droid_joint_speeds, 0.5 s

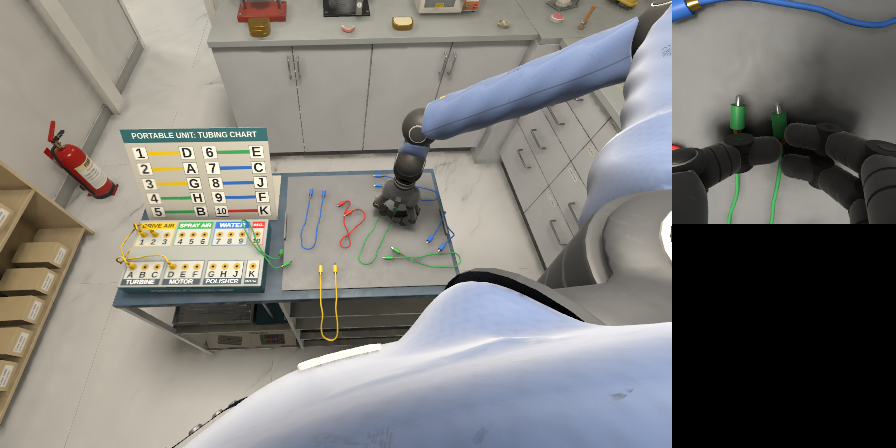R joints 81 63 -123 110 -51 -17 -90, 548 -449 18, 0 1 -100, -74 -67 -1, 0, tips 0 -13 159, 15 10 160, -15 8 160. Torso joints 918. Base. Head -25 58. Camera 118 -39 899, 47 -22 -85, -43 -90 0

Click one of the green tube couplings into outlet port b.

[0.08, 0.06, 0.04, 0.09, -0.12, 0.02, 0.04, 1.00, 0.000, 0.006, -0.002, 0.000, -0.006, -0.002, 0.000, -0.007, -0.004, 0.000, 0.000, 0.000, 0.000, 0.00, 0.00]
